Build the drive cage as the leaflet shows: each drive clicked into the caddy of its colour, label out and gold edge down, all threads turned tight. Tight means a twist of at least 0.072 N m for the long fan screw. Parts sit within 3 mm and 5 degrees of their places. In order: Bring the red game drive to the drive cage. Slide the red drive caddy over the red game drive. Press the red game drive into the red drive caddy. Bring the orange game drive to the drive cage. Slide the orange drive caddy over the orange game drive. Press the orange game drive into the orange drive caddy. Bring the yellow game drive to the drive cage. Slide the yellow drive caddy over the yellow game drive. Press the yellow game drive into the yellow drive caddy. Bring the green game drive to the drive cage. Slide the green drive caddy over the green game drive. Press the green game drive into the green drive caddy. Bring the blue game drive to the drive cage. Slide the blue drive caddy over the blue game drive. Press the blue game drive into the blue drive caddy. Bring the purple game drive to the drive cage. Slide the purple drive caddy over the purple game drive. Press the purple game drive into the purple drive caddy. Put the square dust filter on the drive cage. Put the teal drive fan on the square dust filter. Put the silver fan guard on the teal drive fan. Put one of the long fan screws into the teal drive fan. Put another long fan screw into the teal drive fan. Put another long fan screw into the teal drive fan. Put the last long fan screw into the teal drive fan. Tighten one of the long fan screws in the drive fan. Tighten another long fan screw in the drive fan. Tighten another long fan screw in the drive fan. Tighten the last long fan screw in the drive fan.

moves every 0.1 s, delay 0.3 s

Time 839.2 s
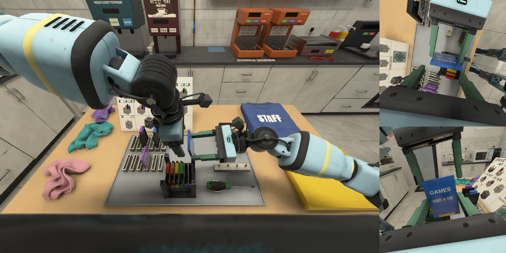C546 R505592309402518500497483599069e625581271 L494583313516597517502517401084e412511292 E500546

L473520539495500504500
L473519539496500505500
L472521539496500505500
L473520539496500504500
L473520538496500505500
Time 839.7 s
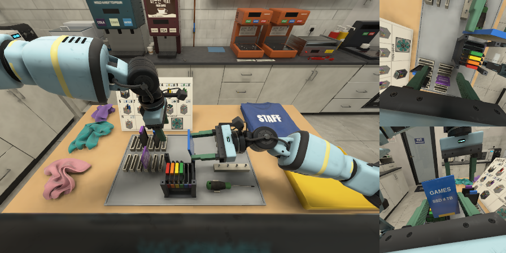C546 R505592310402518500497483599069e625582271 L477593333508599508501508400058e407521294 E500546

L476522533497500504500
L482525526498500503500
L489523516
L495517507500500501500
L499510502
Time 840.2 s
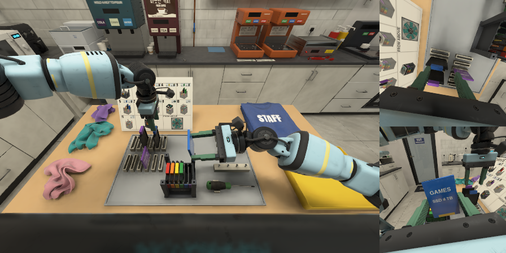C546 R505592310402518500497483599069e625582271 L463606352501600500501500400058e411532298 E500546

hold
L500501500
hold
hold
hold
L501508500
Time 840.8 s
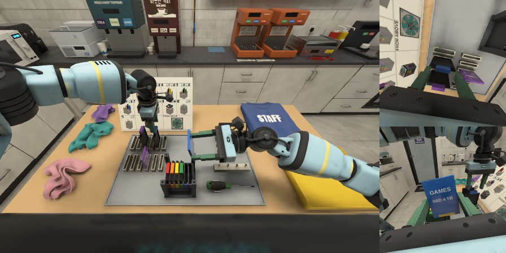C546 R505592310402518500497483599069e625582271 L462611354500600500501500400058e412535299 E500546

L501516500501499499500
L501519500e501506502
L501514500
L501508499
L500502500
hold
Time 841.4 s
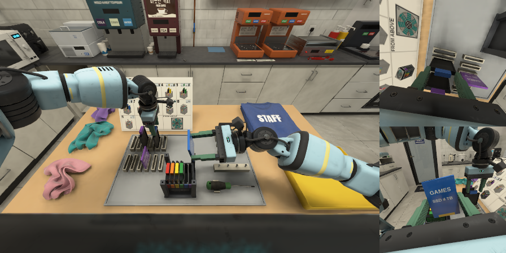C546 R505592309402518500497483599069e626581271 L462618353501600501501501400058e412537300 E500546

L500500500500499500472
hold
hold
hold
hold
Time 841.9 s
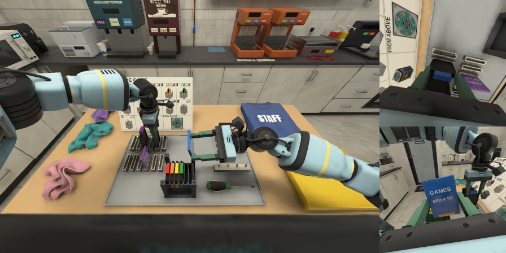C546 R505592309402518500497483599069e626581271 L462618353501600501502501400046e412538300 E500546

hold
L500490500
L500479500
L500464500
L500454500
L500448500
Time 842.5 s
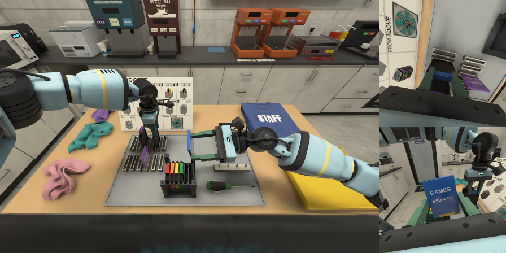C546 R505592309402518500497483599069e626581271 L462614353501600501502501400039e412535299 E500546

L500449500
L501451498500500500500e500476493
L504456492501500499500e498476491
L510471479502500498500e491481489
L515487467503500497500e485487488
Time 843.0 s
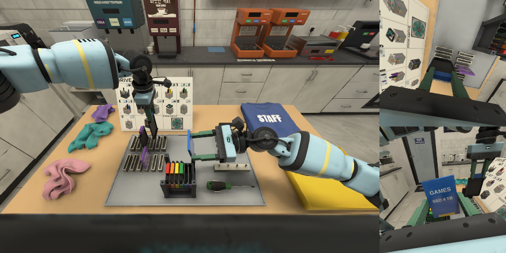C546 R505592309402518500497483599069e625581271 L462589353501600501502501400039e410523296 E500546

L519499458504500495500e482491488
L522500455505500494500
L523502452504500495500
L523502453504501495500
L524503455504501494500
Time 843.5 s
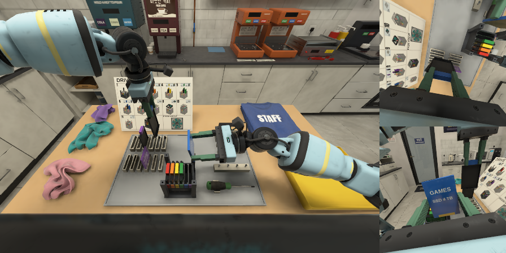C546 R505592309402518500497483599069e626581271 L470579337507599508502507400039e403515289 E500546

L525502459504500495500e503489496
L528499469503500496500e515487501
L530497480502500498500
L525498491
L517497497
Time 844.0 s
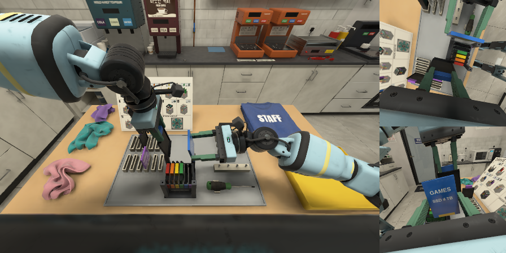C546 R505592310402518500497483598069e626581271 L486580312517597517503516401039e404510287 E500546

L508498499500500499500
hold
hold
hold
hold
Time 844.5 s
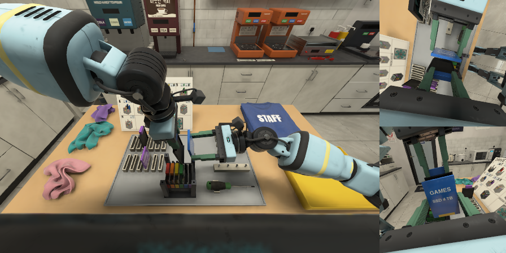C546 R505592309402518500497483599069e625582271 L494579309518597517503517401039e410508289 E500546

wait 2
L507498500
L515497500501500501500
L516497500
L513497500
L510498500
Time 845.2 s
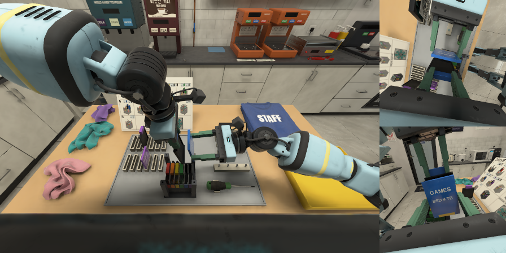C546 R505592309402518500497483599069e626582271 L497578309517597518503517402039e414507290 E500546

L508498500
L507498500
L506499500
L504500500
hold
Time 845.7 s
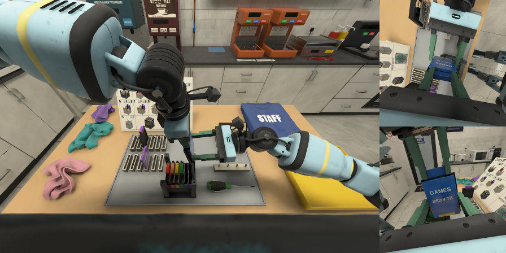C546 R505592309402518500497483599069e626582271 L502577309517597518503518402039e419507292 E500546

hold
hold
hold
R500500500500500500531
hold
hold
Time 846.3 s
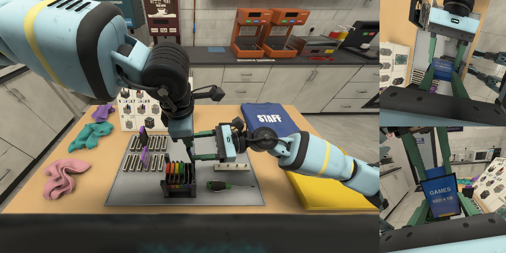C546 R505592310402518500497483599069e625581271 L504577309517597518503517402039e420507292 E500546

hold
hold
hold
R498500499 L500499500500496499500
R497500498 L500499500498489498500e501494497
R496500497 L500500500496478496500
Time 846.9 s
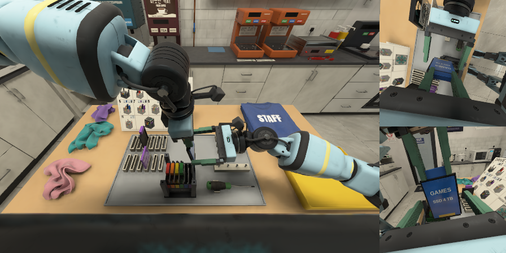C546 R505592310402518500497483599100e625581271 L504577309517597518503518402039e420507292 E500546

R495501496 L500500500495466494500
R496501497 L500500500493459493500
L500499500493456492500e503489494
L499500500493455492500
L500500499493455492500
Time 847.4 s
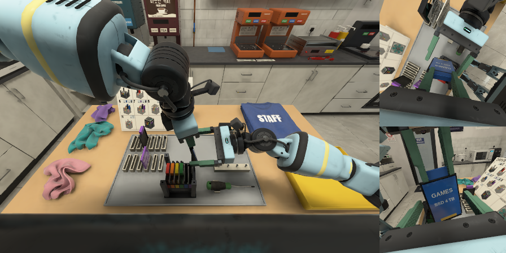C546 R503592308402518500497483599100e625581272 L504577309517597518551507414039e421503290 E500546

L500500499493458492500
L500499500494462493500e504490494
L499500500495469495500
L500500500496479497500
R499500500500500500460 L500499500498489498500
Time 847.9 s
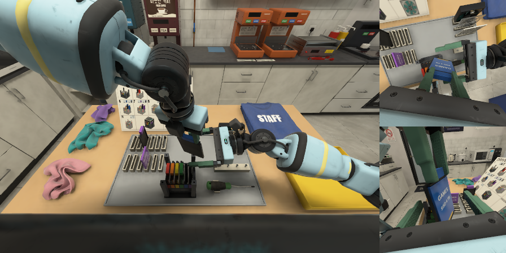C546 R502592308402518500497483599100e625581272 L504576309517597518595488472039e423498287 E500546

R498500500500500500460
R498500500500500500460
R499501500500500500460 L500500500500500500500
R500501500500500500460
R500500500500500500460
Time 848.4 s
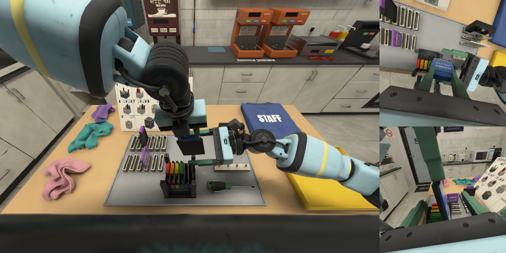C546 R502592308402518500497483599067e624581272 L504576309517597518599483499039e424496286 E500546

R500500500500500500461
hold
R500500499
hold
R500500499500499500500
